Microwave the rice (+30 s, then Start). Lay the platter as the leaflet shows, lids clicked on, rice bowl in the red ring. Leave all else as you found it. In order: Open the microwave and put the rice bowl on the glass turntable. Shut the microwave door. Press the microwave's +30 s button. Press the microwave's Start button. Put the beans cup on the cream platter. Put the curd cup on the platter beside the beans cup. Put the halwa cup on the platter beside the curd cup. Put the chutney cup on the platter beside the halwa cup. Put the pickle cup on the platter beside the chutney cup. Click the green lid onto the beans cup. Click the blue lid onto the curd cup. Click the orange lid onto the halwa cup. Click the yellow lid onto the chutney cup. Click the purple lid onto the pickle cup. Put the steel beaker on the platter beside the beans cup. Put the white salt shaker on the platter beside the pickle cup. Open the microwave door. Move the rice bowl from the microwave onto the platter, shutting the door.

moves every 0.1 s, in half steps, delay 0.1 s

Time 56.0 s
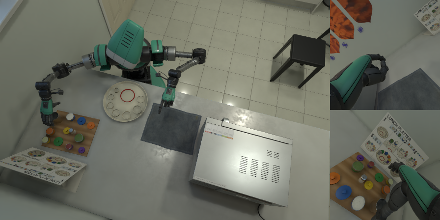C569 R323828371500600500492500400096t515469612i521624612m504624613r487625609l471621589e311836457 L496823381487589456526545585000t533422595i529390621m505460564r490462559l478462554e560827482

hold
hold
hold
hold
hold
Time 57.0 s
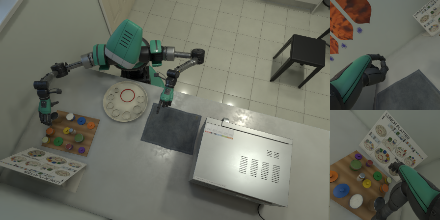C569 R321828372500600500491500400096t515469612i521624612m504624613r487625609l471621589e309836458 L494823381487589456526545585000t533422595i529390621m505460564r490462559l478462554e558827481

Rt500503503i501496504m500498502r500493503l500499501
Rt501509507i502489509m501493506r500460507l501483512
Rt501514509i502485510m502486509r501425486l504446515
Rt501515508m502485510r502427464l508423489
Rt501511505i501491505m502489507r503455455l506438461
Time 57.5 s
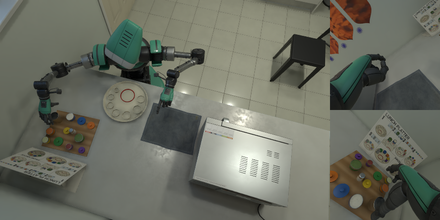C569 R321828372500600500491500400096t516479620i523612621m505615621r487567609l473586605e309836458 L494823381487589456526545585000t533422595i529390621m505460564r490462559l478462554e558827481

Rt499506502m501494503l505470459
Rl501495476
Rl501500496
Rr500500498l501500498
Rr500500498l500500498
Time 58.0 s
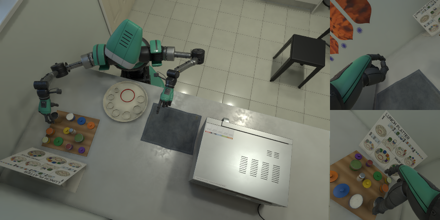C569 R321828372500600500491500400096t515488623i524605625m507606625r490540571l479539563e309836458 L494823381487589456526545585000t533422595i529390621m505460564r490462559l478462554e558827481

Rl500501497
Rr500500498l500500498
Rr500500498
hold
hold
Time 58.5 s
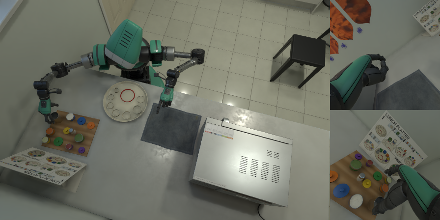C569 R321828372500600500491500400096t515488623i524605625m507606625r490539568l479539560e309836458 L494823381487589456526545585000t533422595i529390621m505460564r490462559l478462554e558827481

Rr500501499
hold
hold
hold
hold
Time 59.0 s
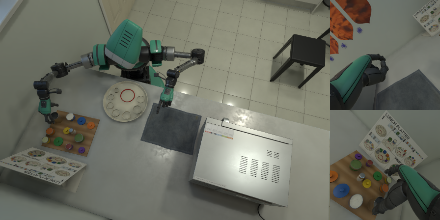C569 R321828372500600500491500400096t515488623i524605625m507606625r490540567l479539560e309836458 L494823381487589456526545585000t533422595i529390621m505460564r490462559l478462554e558827481

hold
hold
hold
hold
hold
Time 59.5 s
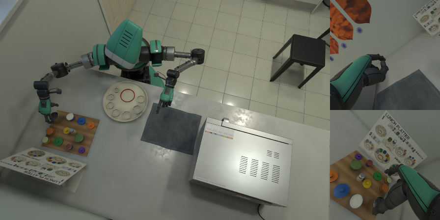C569 R321828372500600500491500400096t515488623i524605625m507606625r490540567l479539560e309836458 L494823381487589456526545585000t533422595i529390621m505460564r490462559l478462554e558827481

hold
hold
hold
hold
hold
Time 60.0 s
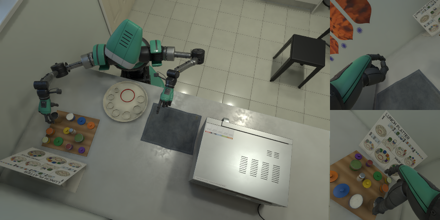C569 R321828372500600500491500400096t515488623i524605625m507606625r490540567l479539560e309836458 L494823381487589456526545585000t533422595i529390621m505460564r490462559l478462554e558827481

hold
hold
hold
hold
hold
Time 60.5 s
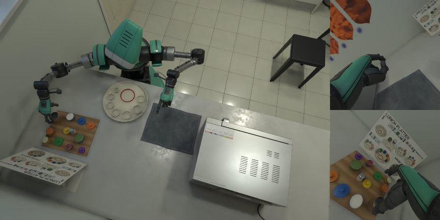C569 R321828372500600500491500400096t515488623i524605625m507606625r490540567l479539560e309836458 L494823381487589456526545585000t533422595i529390621m505460564r490462559l478462554e558827481

hold
hold
hold
hold
hold
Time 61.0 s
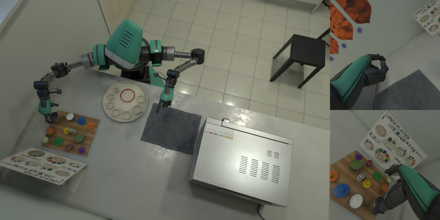C569 R321828372500600500491500400096t515488623i524605625m507606625r490540567l479539560e309836458 L494823381487589456526545585000t533422595i529390621m505460564r490462559l478462554e558827481

hold
hold
hold
hold
hold
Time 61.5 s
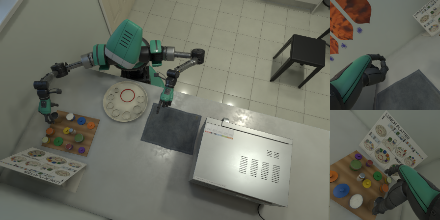C569 R321828372500600500491500400096t515488623i524605625m507606625r490540567l479539560e309836458 L494823381487589456526545585000t533422595i529390621m505460564r490462559l478462554e558827481

hold
hold
hold
hold
hold
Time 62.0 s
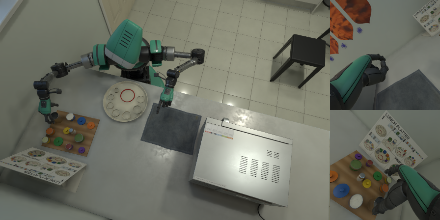C569 R321828372500600500491500400096t515488623i524605625m507606625r490540567l479539560e309836458 L494823381487589456526545585000t533422595i529390621m505460564r490462559l478462554e558827481

hold
hold
hold
hold
hold
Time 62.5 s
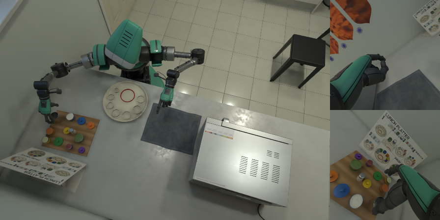C569 R321828372500600500491500400096t515488623i524605625m507606625r490540567l479539560e309836458 L494823381487589456526545585000t533422595i529390621m505460564r490462559l478462554e558827481

hold
hold
hold
hold
hold
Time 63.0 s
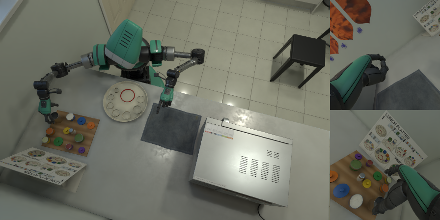C569 R321828372500600500491500400096t515488623i524605625m507606625r490540567l479539560e309836458 L494823381487589456526545585000t533422595i529390621m505460564r490462559l478462554e558827481

hold
hold
hold
hold
R503500499
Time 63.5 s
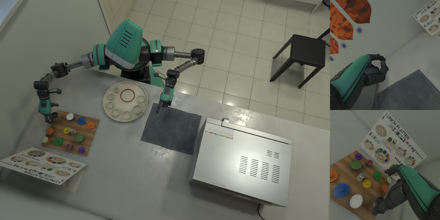C569 R321828372500600500491500400096t515488623i524605625m507606625r490540567l479539560e309836458 L494823381487589456526545585000t533422595i529390621m505460564r490462559l478462554e558827481

R507506492500498500500
R518512481501494498500e503498493
R530520469501490498500e505494487
R540526458499488497500e507492481
R547532452499486497500e509496482
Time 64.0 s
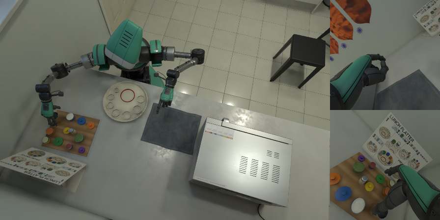C569 R325831368501600501496501400096t515488623i524605625m507606625r490540567l479539560e309836457 L494823381487589456526545585000t533422595i529390621m505460564r490462559l478462554e558827481

R552538450499486497500e510492480
R557540447501486498500e513488477
R557544447501486498500e513486477
R557544449499486497500e513482479
R551546453498488499500e512480481
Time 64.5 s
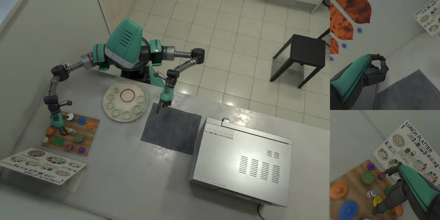C569 R340842355502600502509502400096t515488623i524605625m507606625r490540567l479539560e313833450 L494823381487589456526545585000t533422595i529390621m505460564r490462559l478462554e558826481

R542540459497490501500e511476483
R534536464497492501500e511478487
R523532470497496501500e509480488
R516524476497498501500e509478493
R507524483499498502500e507488494
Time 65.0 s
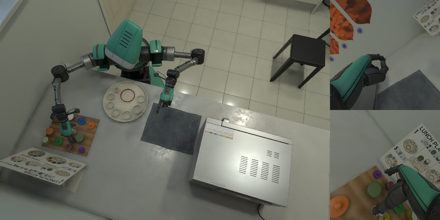C569 R349851345501600501516501401096t515488623i524605625m507606625r490540567l479539560e316827446 L494823381487589456526546585000t533422595i529390621m505460564r490462559l478462554e558827481

R505510487497498501500e503486497
R502510494
hold
hold
R499498502
